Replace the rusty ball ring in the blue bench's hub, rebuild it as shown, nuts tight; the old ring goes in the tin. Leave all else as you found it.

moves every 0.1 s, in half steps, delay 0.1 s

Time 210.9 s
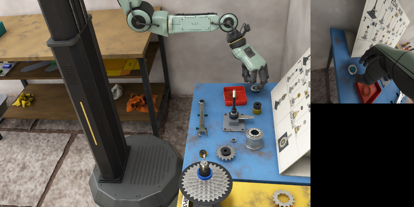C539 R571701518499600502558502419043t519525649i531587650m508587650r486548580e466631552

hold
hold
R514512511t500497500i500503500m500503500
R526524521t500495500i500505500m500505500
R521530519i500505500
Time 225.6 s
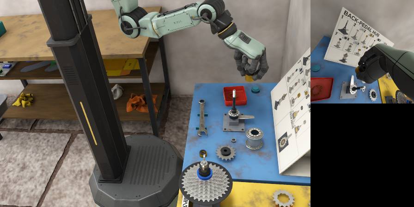C539 R554665481502600499584498445024t520534648i531577650m507577650r486551567e457632542

R430506468501512502500t500518495r500501500
R454514478500508500500
R479518488498506501500
R492514497
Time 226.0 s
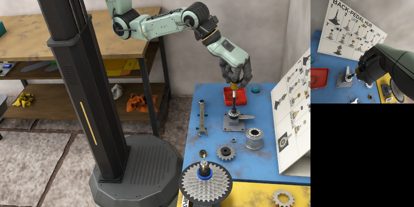C539 R544668476502600499580498440024t519534648i531577650m507577650r486552567e452633544

hold
hold
hold
hold
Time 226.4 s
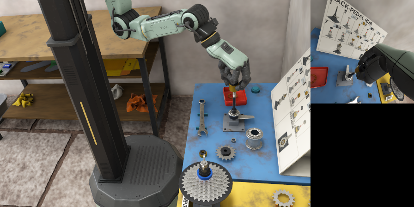C539 R543669476501600499579498439024t519534648i531577650m507577650r486552567e451633545

R502502499
R502520499
R500534500
R498532501
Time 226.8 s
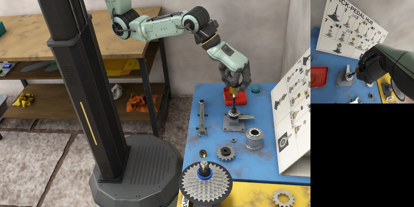C539 R543673476501600499579498439024t519534648i531577650m507577650r486552567e451633546

R500520500
R500518500
R500524500
R498550501
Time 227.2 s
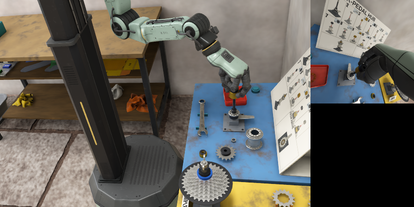C539 R543677476501600499579498439024t519534648i531577650m507577650r486552567e450633546

R498568501
R498562501
R500544500
R500528500
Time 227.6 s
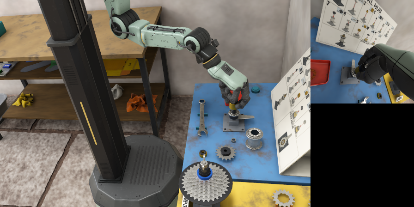C539 R543690476501600499579498439024t519534648i531577650m507577650r486552567e450633547

R500518500t499517495
R500512500
R500510500
R500506500
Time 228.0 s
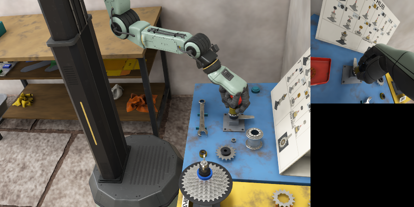C539 R543695476501600499579498439024t518534648i531576650m507577650r486552567e450633546

hold
hold
R498502501t500509498i499496499m500495498
Rt501500500i500499500m500499500
Rt500499500i500501500m500501500
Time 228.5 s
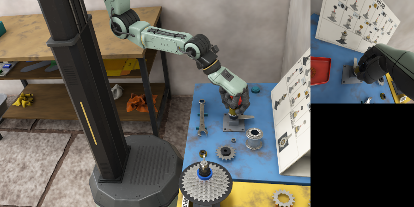C539 R543695476501600498579498439024t518534648i531576650m507578650r486552567e450633547

hold
Rt500499500i500501500m500501500
Ri500501500m500501500
Rt500495500i500505500m500505500r500500501
Rt500492500i500511499m500510499r500498505
Rt501489500i499513499m500512499r500499506
Rt501489500i500512500m500511500r500499506
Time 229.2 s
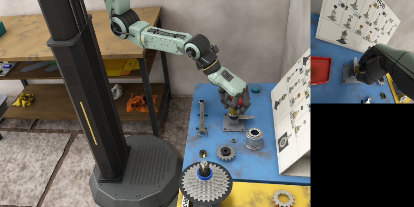C539 R543695476501600499579498439041t519526648i531586650m508586650r486551570e449633547

Rt501488500i500510500m501510500r500499506
Rt500492500r500499505
Rt500496500i500504500r500498505
hold
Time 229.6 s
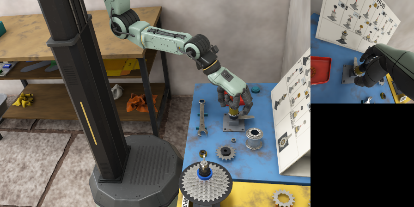C539 R543695476501600498579498439063t519515648i531597650m508597650r487550577e449633547

hold
hold
R500488500
R500468500
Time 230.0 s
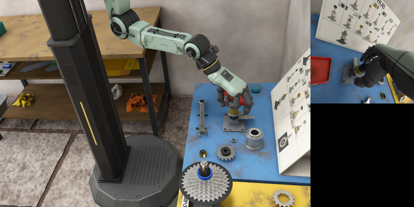C539 R543695476501600499579498439066t519514648i531598650m508598650r486548580e450633547

R500444500
R500420500
R500412500
R500418500
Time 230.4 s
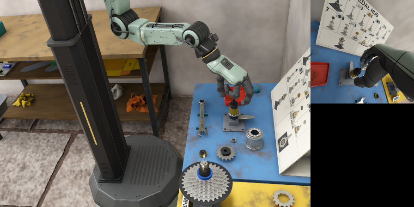C539 R543679476502600498579498439066t519514648i531598650m508598650r486548580e450633546

R503436492503504501500
R506458477503512501500
R513476454500526500500
R517490431500540500500
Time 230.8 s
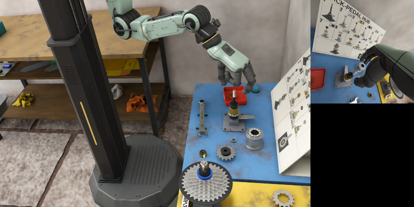C539 R544668471502600499573498431066t519514648i531598650m508598650r486548580e454632542

R521498416501546502500
R521504412501548502500
R520518419498546501500
R516542434498538501500
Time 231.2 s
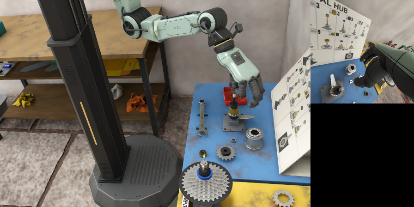C539 R548669454501600500548500412066t519514648i531598650m508598650r486548580e463629535

R512566452498528501500
R507586470497518499500
R504584485497510499500
R500562496
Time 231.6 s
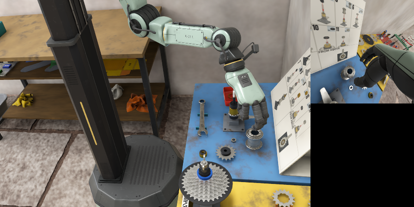C539 R551684445500600500530500405066t519514648i531598650m508598650r486548580e471625528

R501538502
R499518503
R498506501
hold
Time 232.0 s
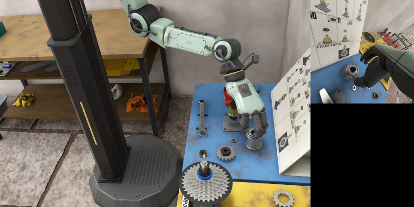C539 R551691445500600499530499405066t519514648i531598650m508598650r486548580e472625528

R500502500
hold
hold
hold
R513510505
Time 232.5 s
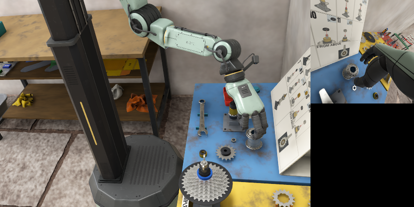C539 R551691445500600499530499405066t519514648i531598650m508598650r486548580e472625528

R527522509
R526528507
R515532504
R505536502
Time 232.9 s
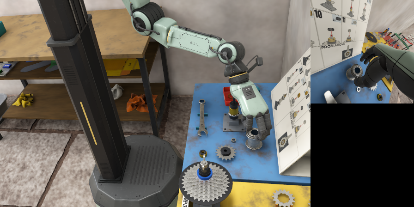C539 R555696446500600499530499405066t519514648i531598650m508598650r486548580e476622526

R500538500
R498536501
R498532501
R500524500
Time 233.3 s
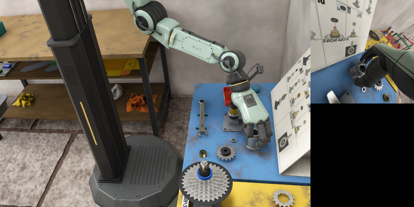C539 R555705446500600499530499405066t519514648i531598650m508598650r486548580e478621525

R500518500
hold
R500502500
hold
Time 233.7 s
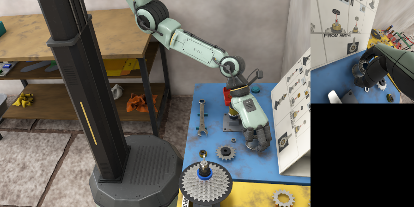C539 R555708446500600499530499405066t519514648i531598650m508598650r486548580e479620524

hold
Rt500505500i500496500m500497500
Rt500507500i500495500m500495500
Ri500495500
Rt500504500i500495500m500495500
Rt500503500i500495500m500495500
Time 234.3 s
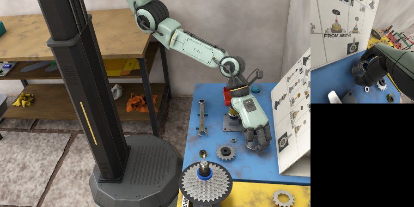C539 R555708446500600499530499405055t519520648i531594650m508594650r486548580e479620524

Rt500503500i500495500m500495500
Rt500503500i500495500m500495500
Rt500504500i500495500m500495500
Ri500496500m500495500
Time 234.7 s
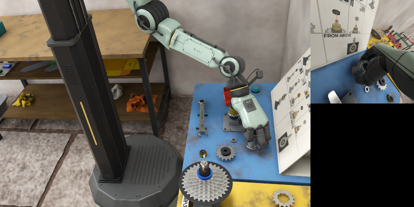C539 R555708446500600499530499405046t520523648i531588650m508588650r486548580e479620524

Rt500504500i500496500m500495500
Rt500504500i500496500m500495500
Rt500499500i500496500m500495500
Ri500496500m499500500
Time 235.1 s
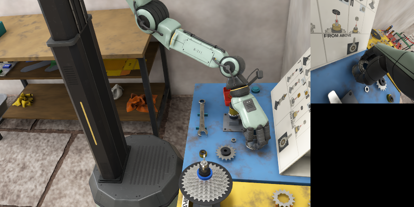C539 R555708446500600499530499405037t520526649i531582650m508582650r486548580e479620524

Rt500503500i500499500m500499500
Rt501511498i499498499m500497498r500500498
Rt501517497i499496499m500493498r500500496
Rt501512498i499497499m500495498
Rt500511498i500496499m500494498r500500496
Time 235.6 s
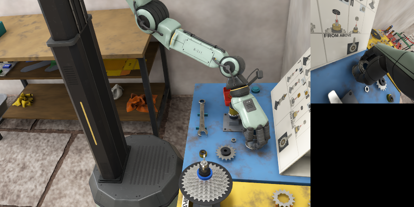C539 R555708446500600499530499405035t520527648i530581650m508582650r486548578e479620524

Ri500495499r500500497
Rr500500497
Rr500501497
R500496500
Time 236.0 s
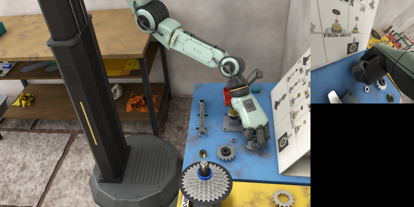C539 R555708446500600499530499405035t520527648i531581650m509582650r487548573e479620524

R500490500t500511498r500501497
R500474500t501512498r500501497
R500456500t501513498i499494499m499493498r500501497
R500432500t501515497m499492498r500501498
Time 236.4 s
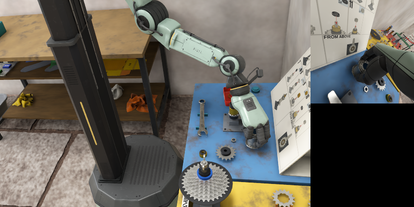C539 R555706446500600499530499405035t520528648i531581650m509582650r486550570e478621525

R500410500i499493498r500502499
R500396500
R499392503500498500500m500492497
R495394512501494502500
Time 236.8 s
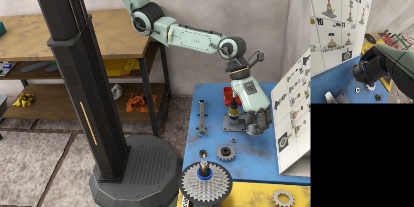C539 R555687446501600498530498405034t520528649i531581650m508582650r486552568e474623528

R491400522501486502500
R486418540503476501500
R478448555503468501500
R473474567500460500500
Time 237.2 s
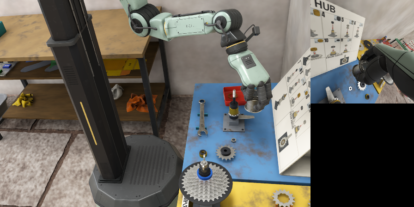C539 R553667451501600499540499408034t520528649i531581650m508582650r486552568e471626530

R469492576500454500500
R468500579501452502500
R470502575503454501500
R478510558502464499500
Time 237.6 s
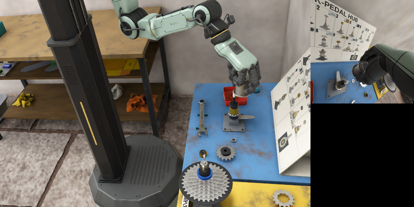C539 R547664467501600498567498426034t520528649i531581650m508582650r486552568e459631539

R487520533502480499500
R495518516503492501500
R498508505
hold
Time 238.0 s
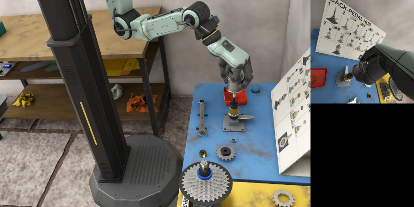C539 R544667476501600499579499439034t520528649i531581650m508582650r486552568e453633544

hold
R500498500
hold
R501502502
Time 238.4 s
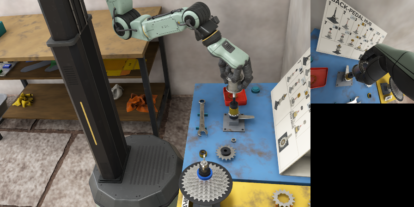C539 R544667476501600500579499439034t520528649i531581650m508582650r486552568e453633544

R499518503
R498546501
R498572501
R500590500
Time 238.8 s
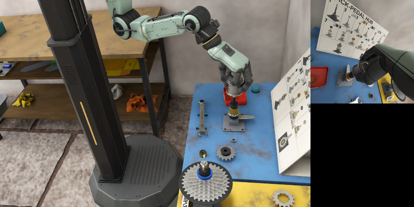C539 R544672476500600500579500439034t520528649i531581650m508582650r486552568e452633545

R500586500
R500562500
R500536500
R498520501
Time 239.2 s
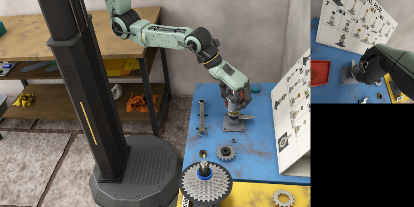C539 R544690476500600500579500439034t520528649i531581650m508582650r486552568e451633546

R498514501
R500512500
R500508500
R500502500
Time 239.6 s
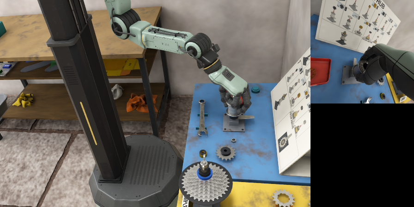C539 R544694476501600500579499439034t520528649i531581650m508582650r486552568e450633546

hold
R499502503500498500500
hold
hold
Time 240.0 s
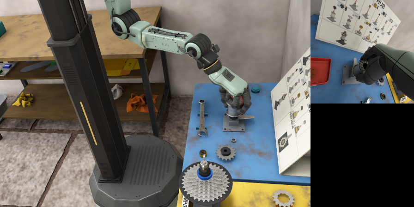C539 R544695476501600500580499440034t520528649i531581650m508581650r486552568e450633546

R500502500t501513497i499494499
Rt500506499i500498500m500497499
Rt500499500i500501500m500501500
hold
Ri500501500m500501500
Rt500499500i500501500m500501500
Rt500498500i500502500m500502500
Rt500494500i500506500m500507500r500499502
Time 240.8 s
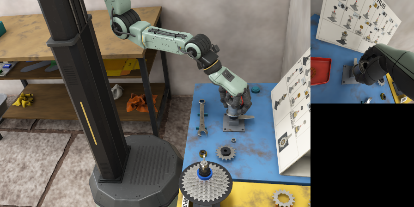C539 R544695476501600500580499440039t520526649i531583650m508584650r486552568e450633546

Rt500492500i500509500m500510500r500498506
Rt500490500i500512500m500511500r500497508
Rt500494500m500508500r500498508
R500500500r500499506
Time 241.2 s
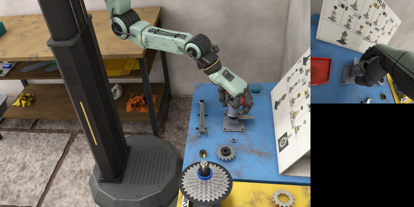C539 R544695476501600500580499440058t519517649i531594650m508595650r487549574e450633546

hold
hold
Rr500500501
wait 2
R500498500
R500496500
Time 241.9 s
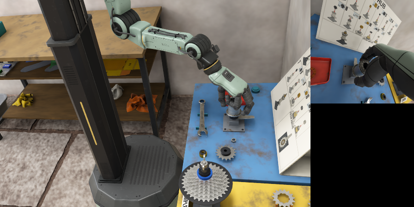C539 R544695476501600500580499440063t519515649i531597650m508597650r487549579e450633546

R500494500
R500494500
R500484500
R500468500
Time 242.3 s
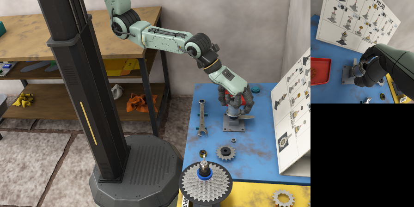C539 R544694476501600500580499440063t519515649i531597650m508597650r487549580e450633546

R500448500
R500428500
R500420500
R500420500
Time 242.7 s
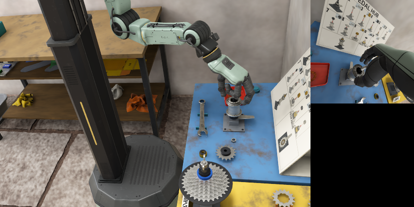C539 R544678476501600499580499440063t519515649i531597650m508597650r487549580e451633546

R500434500
R502452499
R502474499
R500492500
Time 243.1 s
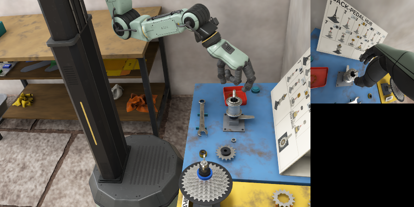C539 R544668476501600499580499440063t519515649i531597650m508597650r487549580e452633544

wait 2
Ri499501500
Rt500496501i498506502m499491497
Rt500486502i495516502m498470481
Rt500478500i493519500m499458458
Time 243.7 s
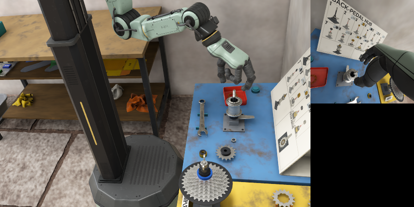C539 R544667476501600500580499440065t519513649i530601651m508592648r487549580e452633544

Rt500477498i491519497m500467450
Ri493513497m502485461
Ri496508498m501498483
Rm501499492
